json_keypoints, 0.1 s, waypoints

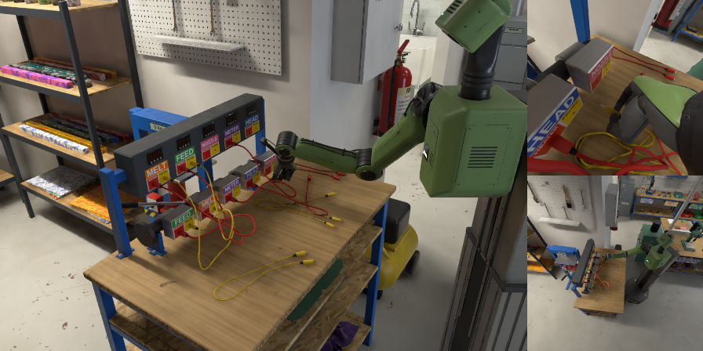R 523 -441 61, 38 7 -92, -43 -87 -24, 0, tips 20 35 106, 18 56 108, 7 45 63, -10 43 56. Base. Camera 464 980 855, 7 -88 -47, -100 -6 -3
{"arm": {"points": [477.1, -449.4, 171.3, 527.2, -432.7, 63.1, 518.5, -450.2, 58.2], "thumb": [19.6, 35.2, 105.9], "index": [18.5, 56.1, 108.0], "middle": [6.8, 44.6, 62.6], "ring": [-10.0, 43.0, 55.7]}, "base": [0.0, 0.0, 0.000]}

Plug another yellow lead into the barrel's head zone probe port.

{"arm": {"points": [503.1, -439.3, 174.0, 554.8, -414.9, 68.0, 547.3, -433.4, 62.1], "thumb": [21.0, 45.3, 101.7], "index": [21.5, 44.4, 100.1], "middle": [6.8, 44.4, 63.3], "ring": [-10.0, 42.1, 56.4]}, "base": [0.1, 0.0, 0.000]}
